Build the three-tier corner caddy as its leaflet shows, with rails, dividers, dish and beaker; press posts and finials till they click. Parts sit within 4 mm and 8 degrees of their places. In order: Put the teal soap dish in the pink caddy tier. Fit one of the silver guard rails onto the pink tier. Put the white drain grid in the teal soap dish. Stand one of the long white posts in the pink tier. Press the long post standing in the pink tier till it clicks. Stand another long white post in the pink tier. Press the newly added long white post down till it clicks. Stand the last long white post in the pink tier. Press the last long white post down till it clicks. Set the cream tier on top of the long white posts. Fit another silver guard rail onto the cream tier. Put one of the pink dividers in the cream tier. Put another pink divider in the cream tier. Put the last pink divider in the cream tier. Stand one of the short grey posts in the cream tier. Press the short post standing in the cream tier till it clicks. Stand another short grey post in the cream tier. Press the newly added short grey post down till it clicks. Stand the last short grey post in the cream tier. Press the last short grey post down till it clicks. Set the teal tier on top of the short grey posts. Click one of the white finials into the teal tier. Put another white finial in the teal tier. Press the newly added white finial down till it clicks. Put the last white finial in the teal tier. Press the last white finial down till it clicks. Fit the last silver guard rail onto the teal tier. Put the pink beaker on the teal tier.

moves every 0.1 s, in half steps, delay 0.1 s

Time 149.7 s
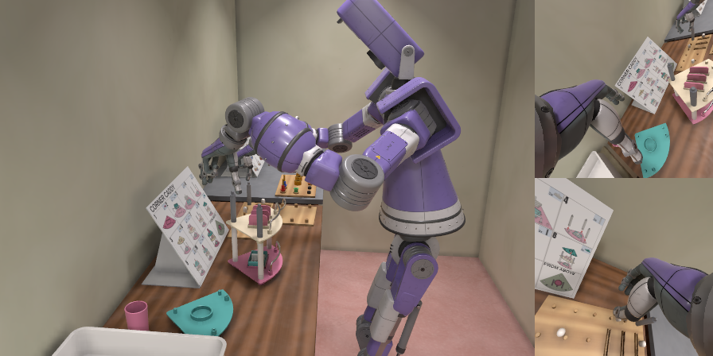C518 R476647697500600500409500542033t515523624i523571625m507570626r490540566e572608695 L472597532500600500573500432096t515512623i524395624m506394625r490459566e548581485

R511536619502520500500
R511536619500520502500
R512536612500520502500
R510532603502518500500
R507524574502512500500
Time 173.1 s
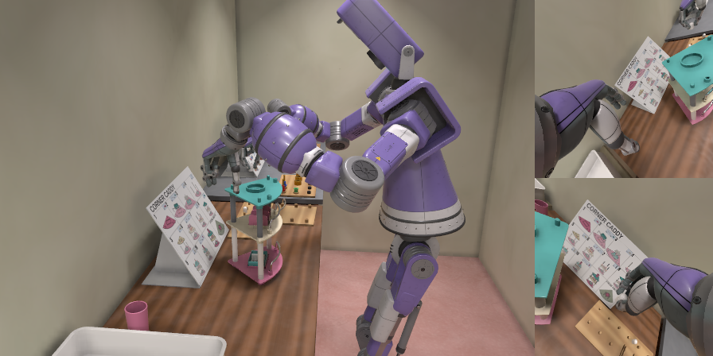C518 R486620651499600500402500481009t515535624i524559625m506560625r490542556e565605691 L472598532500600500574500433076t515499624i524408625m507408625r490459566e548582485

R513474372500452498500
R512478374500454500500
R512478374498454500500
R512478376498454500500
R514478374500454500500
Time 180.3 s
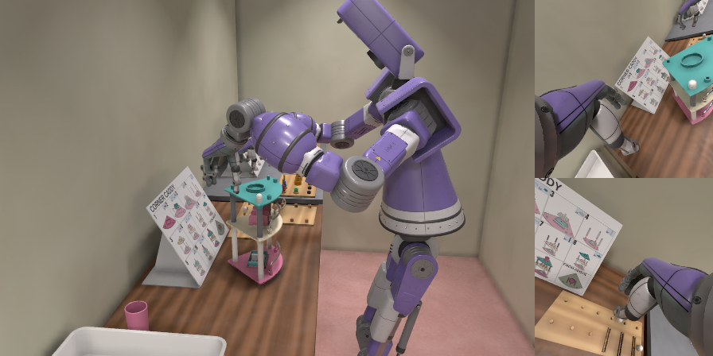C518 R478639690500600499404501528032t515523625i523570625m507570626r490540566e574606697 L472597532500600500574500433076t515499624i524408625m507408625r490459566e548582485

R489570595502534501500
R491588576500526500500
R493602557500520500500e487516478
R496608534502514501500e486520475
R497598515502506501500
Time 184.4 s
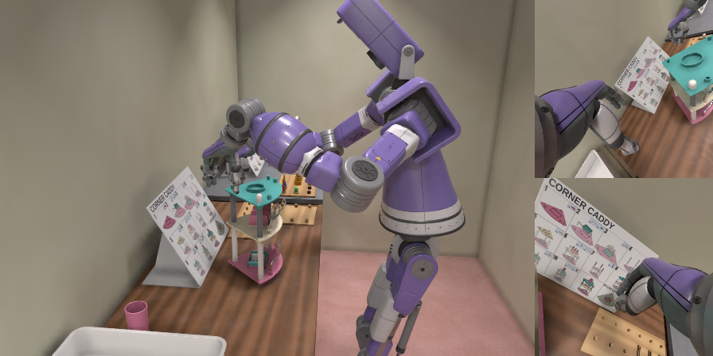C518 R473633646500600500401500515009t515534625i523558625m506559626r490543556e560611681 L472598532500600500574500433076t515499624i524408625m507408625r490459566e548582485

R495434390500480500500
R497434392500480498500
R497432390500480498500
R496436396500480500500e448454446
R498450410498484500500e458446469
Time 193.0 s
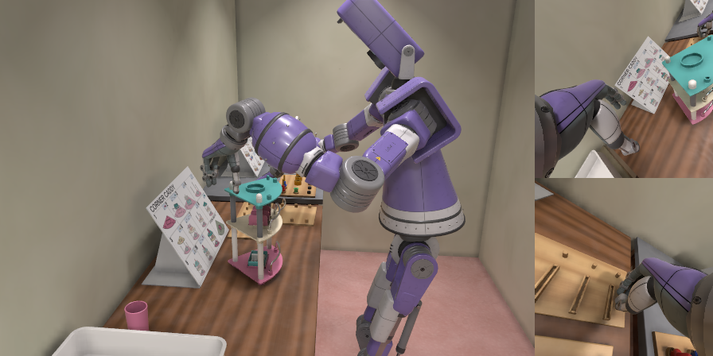C518 R495687736500600500408500539012t515534625i524560626m506561626r490540566e578608697 L472598532500600500574500433076t515499624i524408625m507408625r490459566e548582485

Rt502517494i499494498m500493497
R500496500t501515495i499493498r500500497
R500478500r500500497
R500458498
R501434485500496500500m500493497r500500497e540472538
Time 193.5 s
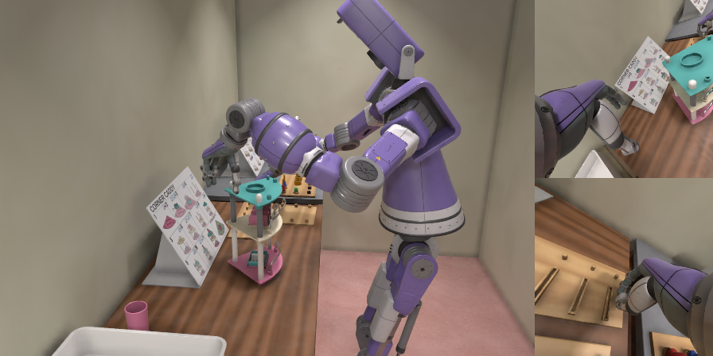C518 R495683736500600500408500539009t515537624i524561625m506561625r490540561e581607700 L472598532500600500574500433076t515499624i524408625m507408625r490459566e548582485

R501420467500492500500e547464542
R505424441500488500500r500501497
R505432417498484500500
R504438404498480499500
R505438398498478499500r500501498
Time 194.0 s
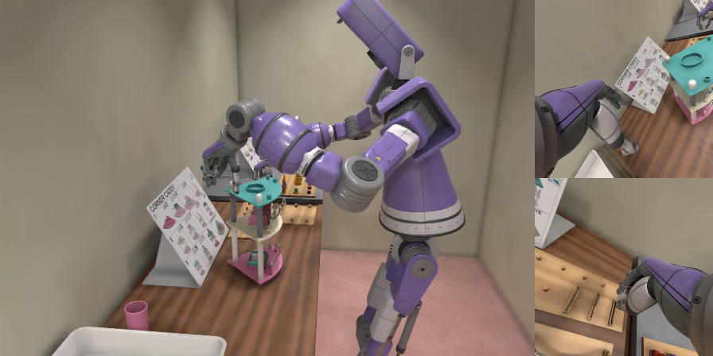C518 R496665721500600500404500529009t515537624i524560625m506561625r490541558e591600708 L472598532500600500574500433076t515499624i524408625m507408625r490459566e548582485

R505438398498480499500
R505438398498480500500
R505438398498478500500
R505436396500478498500
R503438399500478498500
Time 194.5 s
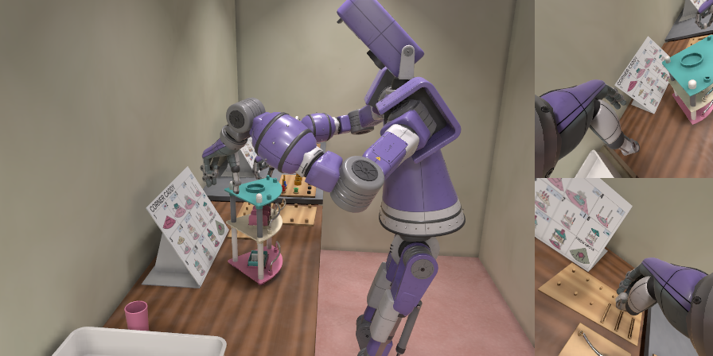C518 R497646690500600501400500508009t515537624i524560625m506561625r490542556e593595711 L472598532500600500574500433076t515499624i524408625m507408625r490459566e548582485

R504438394498478499500
R505438396498480499500
R505438396498478500500
R505438398500478500500e448502481
R505438396500478498500t501513496i498493497r499501500
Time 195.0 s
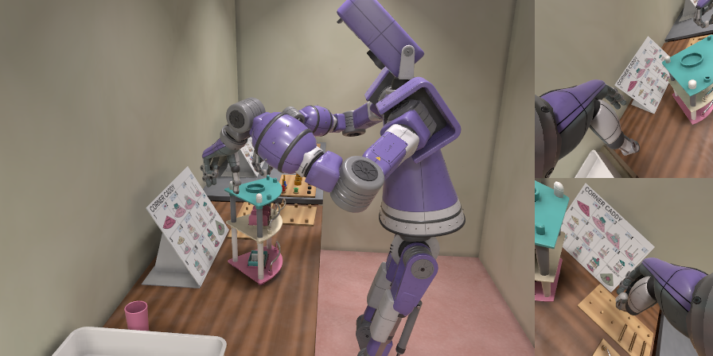C518 R499630664500600500401500489009t515537624i524560625m506561625r490542556e586597708 L472598532500600500574500433076t515499624i524408625m507408625r490459566e548582485

R505438398498480499500
R505438398498480500500
R506440402500480500500
R504442404500480500500
R503456417500482500500
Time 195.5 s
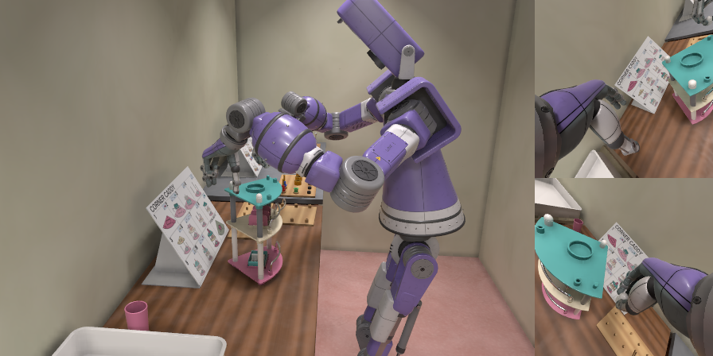C518 R500612634500600500405500468010t515536624i524560625m506561625r489543556e563597696 L472598532500600500574500433076t515499624i524408625m507408625r490459566e548582485

R502478440500488498500
R502504465498492499500
R501524485
R501522498
hold
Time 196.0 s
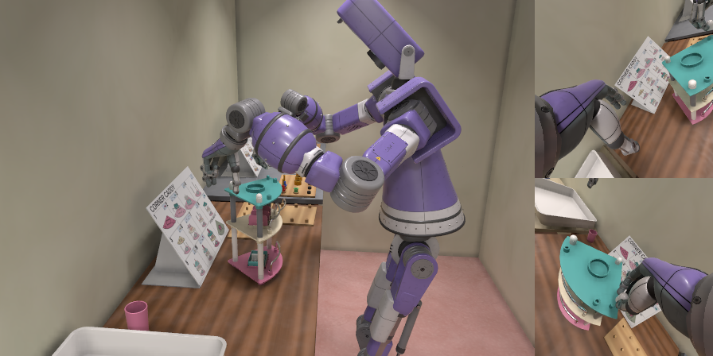C518 R501612625501600500407500462010t515536624i524560625m506561625r489543556e558598691 L472598532500600500574500433076t515499624i524408625m507408625r490459566e548582485

R500500500
hold
hold
R502510500
R504520499
R502524501
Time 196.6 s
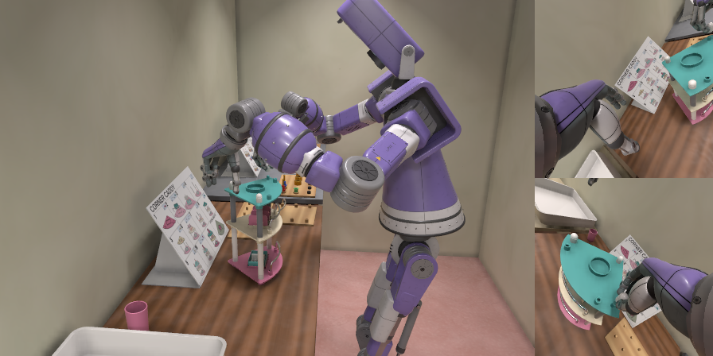C518 R501615625500600499407500462010t515536624i524560625m506561625r489543556e560600691 L472598532500600500574500433076t515499624i524408625m507408625r490459566e548582485

R500522502
R500520500
R500518500
R500510500
hold
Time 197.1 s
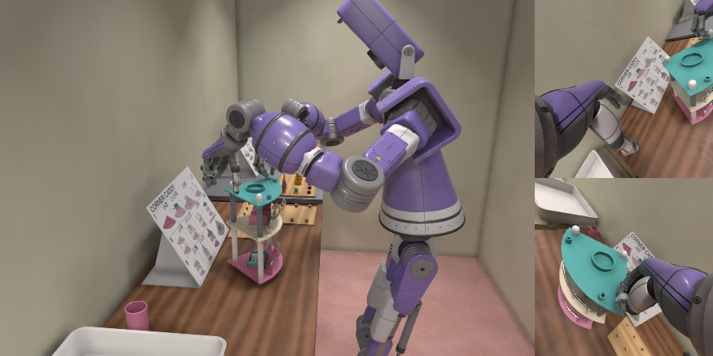C518 R501619625501600499407500462010t515536624i524560625m506561625r489543556e562602692 L472598532500600500574500433076t515499624i524408625m507408625r490459566e548582485

hold
R500506500t501507498i499497499m500497499
R500510500t500501500i500499500m500499500
R500508500t500499500i500501500m500501500
R500502500t500499500i500502500m500502500
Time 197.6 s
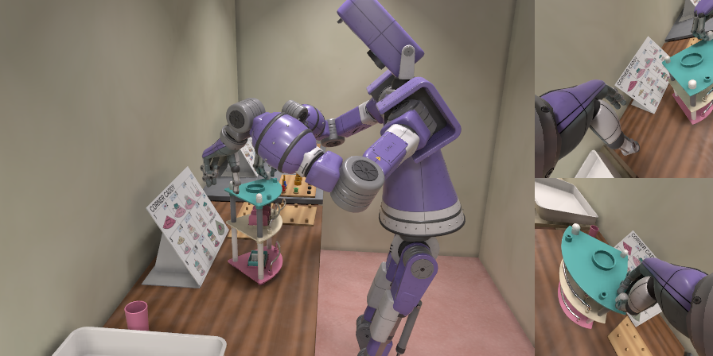C518 R501621625500600499407500462011t515535625i524561625m506561625r489543556e563602692 L472598532500600500574500433076t515499624i524408625m507408625r490459566e548582485

R500482500t500498500i500502500m500503500
R498464499t500498500i500503500m500503500
R486466493t500490500i500508500m500508500r500499504
R473482488i500507500m500506500r500499505
R471500488i500504500m500503500r501499505
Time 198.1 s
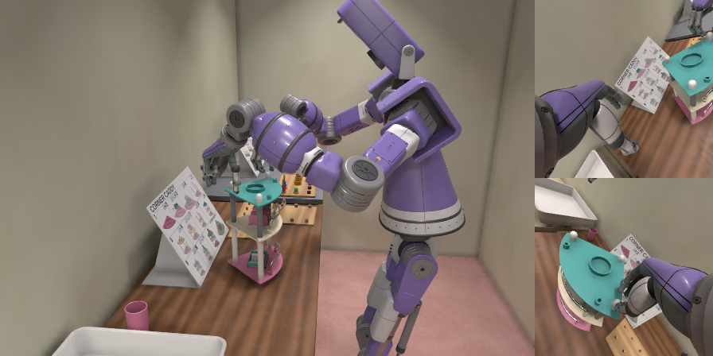C518 R498615624501600499407500462027t515527625i524569625m506569625r489542559e558600689 L472598532500600500574500433076t515499624i524408625m507408625r490459566e548582485

R477514491r501499505
R489522496r501499505
R496526499r500499504
R498528500t501503499
Rt501504499
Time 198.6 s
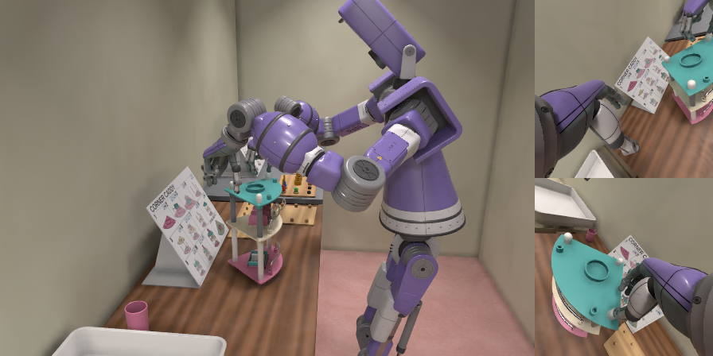C518 R495616622501600499407500462033t514521625i524569625m506569625r490541565e557600687 L473597532500600500574500433076t515499624i524408625m507408625r490459566e548582485

R499526502t501505499
Rt501506500
R500522502t502507500
R499510502
R499496502t502507500
R498486500t502507500
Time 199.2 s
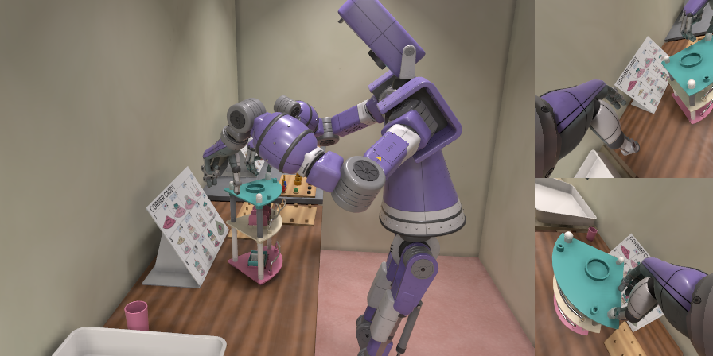C518 R496617622502600500407502462032t515522624i524569625m506569625r490541565e556600687 L473598532500600500574500433076t515499624i524408625m507408625r490459566e548582485

R500478500t501506500
R502482500t500499500
Rt499496500
hold
hold
